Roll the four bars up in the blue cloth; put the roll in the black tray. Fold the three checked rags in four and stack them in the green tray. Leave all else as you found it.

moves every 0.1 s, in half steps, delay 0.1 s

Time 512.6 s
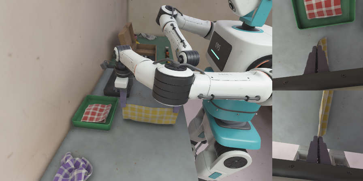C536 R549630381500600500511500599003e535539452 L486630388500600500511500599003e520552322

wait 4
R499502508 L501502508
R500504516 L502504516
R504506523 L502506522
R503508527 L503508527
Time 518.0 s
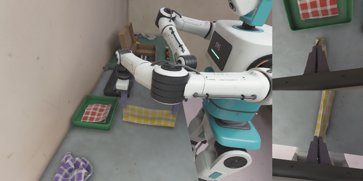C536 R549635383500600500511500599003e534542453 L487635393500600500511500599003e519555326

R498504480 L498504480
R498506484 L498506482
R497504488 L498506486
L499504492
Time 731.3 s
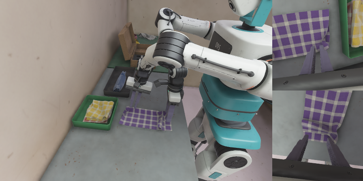C536 R544648390500600499511501599056e534542455 L498651410483598502403483514014e522542348

L500534500
L500530500e502510516
L500522500500500500507e503504512
L500510500e501502506
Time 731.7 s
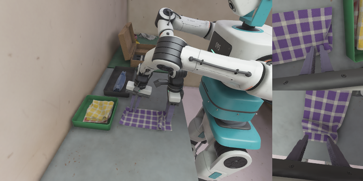C536 R544648390500600499511501599056e534542455 L498658410483598502403483515014e522546350

L500504500e502498504
Le500500500
hold
hold
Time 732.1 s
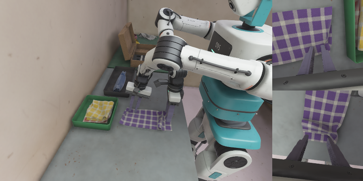C536 R544648390500600499511501599056e534542455 L498659410483598502403483514020e522546351

L500500500500500500508
L498500500
L496502500500500500508
L494502501
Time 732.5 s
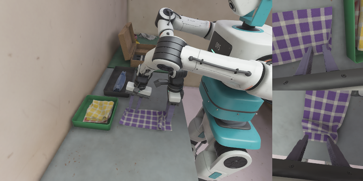C536 R544648390500600499511501599056e534542455 L498658410482598502403482514034e522546351

L494502501500500500508
L492500501500500500500
L490502501500500500508
L488500501
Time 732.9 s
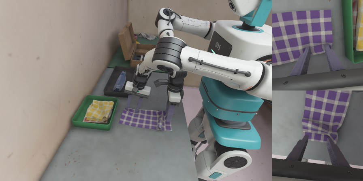C536 R544648390500600499511501599056e534542455 L496658411483598502403483514050e522546351

L490500501500500500507
L490500501
L490500501
L490500501
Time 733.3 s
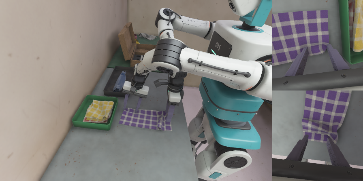C536 R544648390500600499511501599056e534542455 L494658411483599502402483514058e522547351

L492500501
hold
L498500502
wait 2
R496516502500500496500
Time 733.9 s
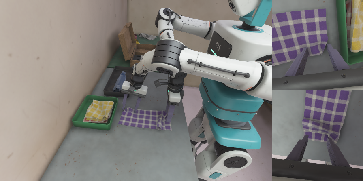C536 R544648390500600499511501599056e534542455 L493658411483599502403483514058e522548351

R492532501501500492500
R490542501501500490500
R490542501501500490500
R494532501
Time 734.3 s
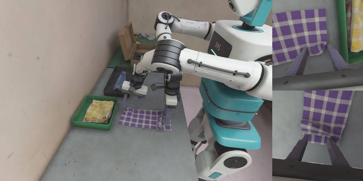C536 R543654390505600500511500599056e533548455 L493658411483599502403483514058e522548351

R496520500
R498512500
R500508500
R502504500
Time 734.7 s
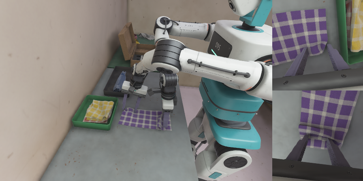C536 R542659391507600500511499599056e533552454 L493658411483599502403483514058e522548351

R506502499
R514500500
R520500498
R522502498
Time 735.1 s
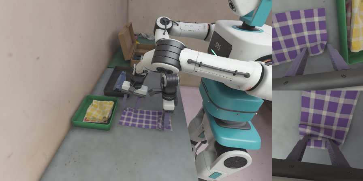C536 R543659390507600500511499599056e533552454 L493658411483599502403483514058e522548351

R523502496
R523500496
R520500498e501496492
R514500500e501494490
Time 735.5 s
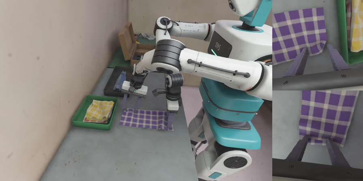C536 R548659390507600500511499599056e533552453 L493658411483599502403483514058e522548351

R508500499
R506502499
hold
hold
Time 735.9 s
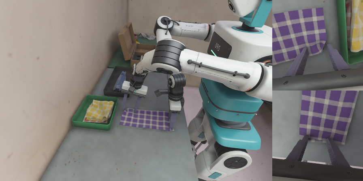C536 R550659390507600500511499599056e533551452 L493658411483599502403483514058e522548351

hold
R500498500 L500498500
R500486500500496500500 L500486500500500498500
R500472500500492502500 L500472500500500496500
R500464500500486504500 L502464498499500494500
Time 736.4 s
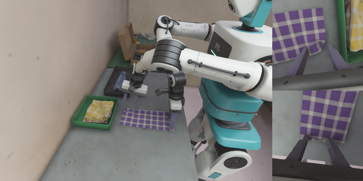C536 R550657389506600500509499600056e533551452 L493656411484599502402484514058e522548350

R498464500499484506500 L502464498499500492500
R498474504500482504500 L503474494499500492500
R497486508500478502500 L503484488501500494503
R499490512500476502500 L502490478503500494500
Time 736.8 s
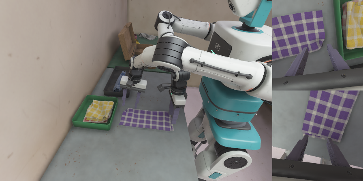C536 R550651390503600500496500600056e534545453 L493649410489599501402489514058e522545348

R496492516500474502497 L501492470505500494504
R494494519500472502497e502486516 L502494462505500494500
R493494525500470502500e504482519 L503494458505500494500
R491494527500468502500 L503494456505500494500
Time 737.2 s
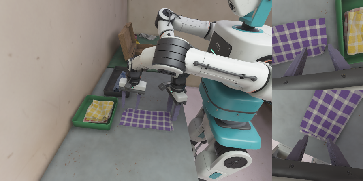C536 R549649394502600500476500597055e534543456 L494647403493600505401492514062e521543340

R491496529500468500500 L505496456506500497503
R489496529500466500500 L505496458506500497500
R489496527500466502500 L506496462504500496500
R487498525500466502500 L507498471502500496500
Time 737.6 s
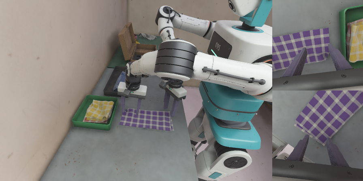C536 R547648400501600500452500588053e535541462 L495646394496599509401494514065e521541328

R485498525500466500500 L509500477502502496500
R484498520500468500500 L514500483502502496500
R484500516500470500500 L517500490502500496500
R478500514500468500500 L523502492
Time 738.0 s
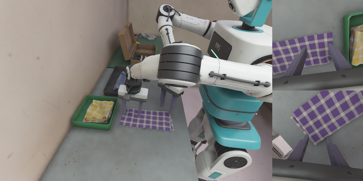C536 R544647405500600500432501573053e536540468 L497646389498599511401496515065e521541322

R473500511500466500500e503496508 L527502491500498498500e503488492
R465502510500464500500 L531502491e505484491
R459502509500464500500 L533502490502500498500e505488489
R454502513500462500500 L537504490502500496500
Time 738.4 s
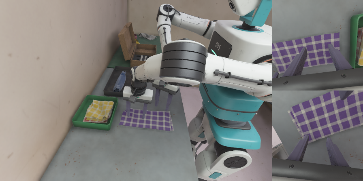C536 R537648407501600500415501553053e537540471 L503647388499599512401497514065e522539320

R450502513500462502500 L535502492
R451504511500464502500 L535502494500498498500
R453502509502466500500 L533502494
R457502507502470500500 L529502493500500498500
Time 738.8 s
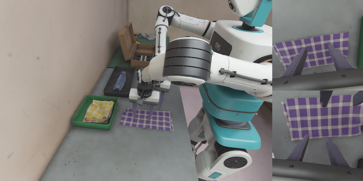C536 R527648410501600500404501528053e537542474 L511647386501599513401499513065e523537317

R463502506500476502500 L523502494502500498500
R473502507500484502500e500500500 L516502498
R481500504500490500500 L512500499
R492500501500494500500 L506500499
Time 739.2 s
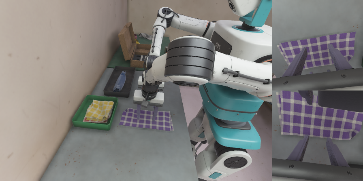C536 R520649411500600500401500513053e537544474 L516647385501599514401499513065e524536316

hold
hold
hold
R498508500 L500500500500500500503
R498520498 L498502500
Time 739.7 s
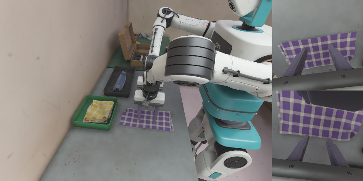C536 R519649411500600500401500511053e537544474 L516647385501599514401500513065e524535316

R498530496 L498504500
R499536494 L498506500
R498534496 L498506502
R498530498 L498506502
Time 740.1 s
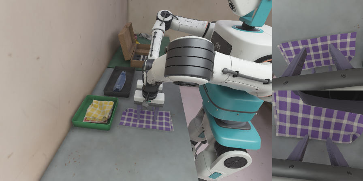C536 R519654410500600500401500511053e536548472 L516648385501599514401499513068e523536316

R498520500 L500506502
R500514500 L500506502
R500508500500500500497 L498506500500500500503
L498504500
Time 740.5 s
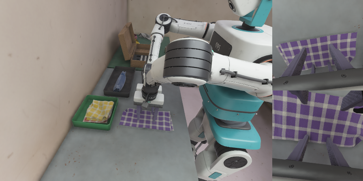C536 R518659410500600500401500511053e535551471 L515649385501599514401499513068e523537317

hold
R500504500500500500508
hold
hold
hold
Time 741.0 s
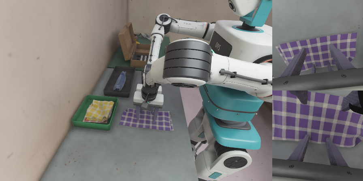C536 R518660410500600500401500511051e535551471 L515650385501599514401499513071e523537317

hold
hold
R502502500500500500492
hold
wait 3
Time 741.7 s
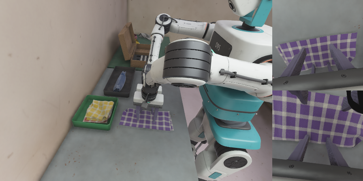C536 R518660410500600500401500511051e535551471 L515650385501599514401499513071e523537317

hold
R500502500500500500494
hold
hold
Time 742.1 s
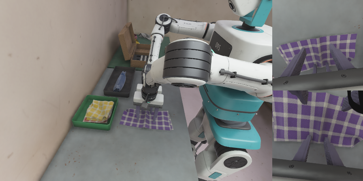C536 R518660410500600500401500511038e535551471 L515650385501599514401499513071e523537317

hold
R502502500500500500493
hold
hold
hold
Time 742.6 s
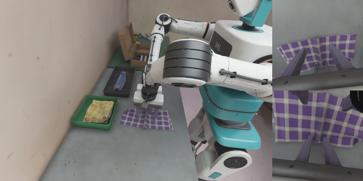C536 R518660410500600500401500511031e535551471 L515650385501599514401499513071e523537317

R500502500500500498493
hold
hold
hold
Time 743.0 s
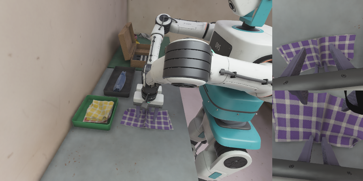C536 R518660410500600500401500511025e535552471 L515650385501599514401499513071e523537317

R500502500500500500494
hold
hold
hold
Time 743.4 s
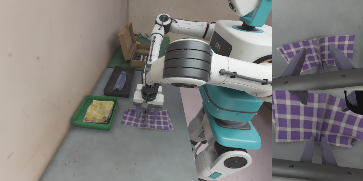C536 R518660410500600500401500511019e535552471 L515650385501599514401499513071e523537317

R502502500500500500492
hold
R500502500
hold
R500502500500500500494
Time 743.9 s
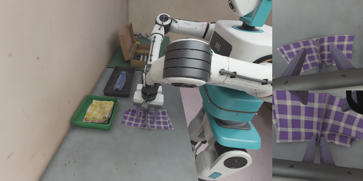C536 R518660410500600500401500511013e535552471 L515650385501599514401499513071e523537317

R500502500500500500494
R500502500500500500495e499494494
hold
hold
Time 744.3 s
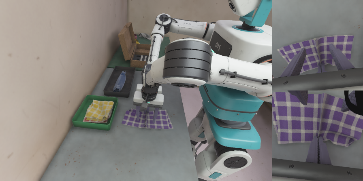C536 R518660410500600500401500511002e535551471 L515650385501599514401499513071e523537317

hold
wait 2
R502492500
R502482500
R500470500
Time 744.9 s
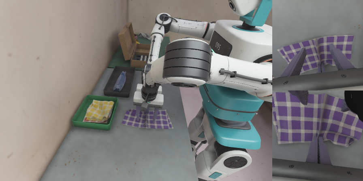C536 R518659410500600500401500511002e535550471 L515650385501599514401500513071e523537317

R500464500
R500466500
R500474500
R500486500
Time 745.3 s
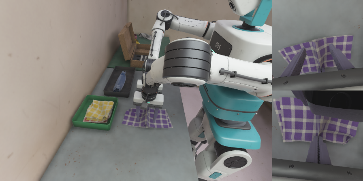C536 R518652410500600500401500511002e536546472 L515650385501599514401499513071e523537317

hold
hold
hold
R500500504 L502498502
R501498508 L503498506
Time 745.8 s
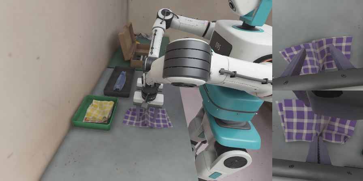C536 R518650410500600500401500511002e536545473 L515650385501599514401500513071e523537317

R502496514 L505498513
R502494518 L504496515500500500503
R502494520 L504494515
R502494520 L504494515
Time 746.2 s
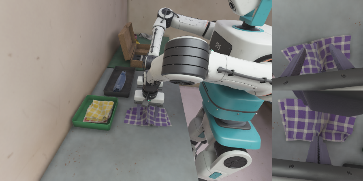C536 R519649413500600500401500511002e537545475 L516649388501599514401499513071e523537319

R502496516 L505496513
R501496512 L503498508
hold
hold
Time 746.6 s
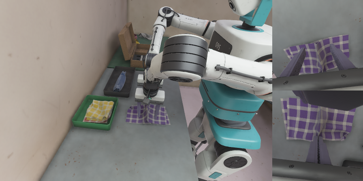C536 R519648416500600500401500511002e539544479 L517648390501599514401499513074e522536321

hold
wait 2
L503510508502498498492
L504522515502498498483
L504530517504498498500
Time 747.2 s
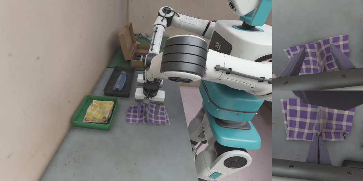C536 R519648416500600500401500511002e539544479 L517649391502599515401500512074e522537321

L502532516504498500500e496502532
L501528510e500488538
Re499494494 L500520504e501490526
L500516500e500496516
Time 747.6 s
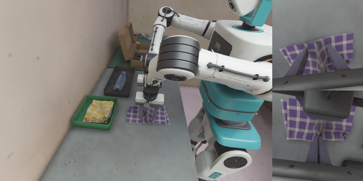C536 R519648416500600500401500511002e539544479 L518656394502599517401500511057e521538327

L498514498e500496514
L500512500e499502510
L500510500e499502506
Le500500504
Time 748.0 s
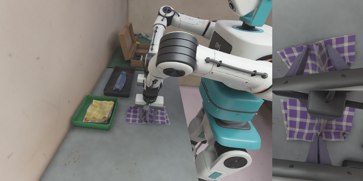C536 R519648416500600500401500511002e539543478 L518659394502599517401500511057e521538330

hold
L502506500500500500492
hold
L502506500500500500492
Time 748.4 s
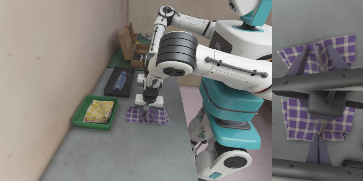C536 R519648416500600500401500511002e539543478 L518659394502599517401500511057e521538331

hold
hold
R500500500
L500506500502500500494
hold
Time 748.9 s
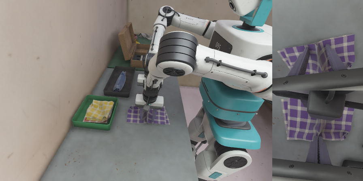C536 R519648416500600500401500511002e539543478 L518659394502599517401500511049e521538331

hold
hold
L500506498500500500494
hold
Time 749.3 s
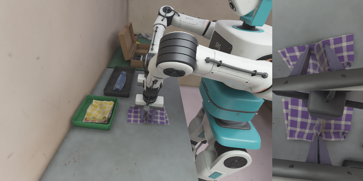C536 R519648416500600500401500511002e539543478 L518659394502598517401500511044e521538330

hold
hold
L500506498500500500493e501496510
Le501496510
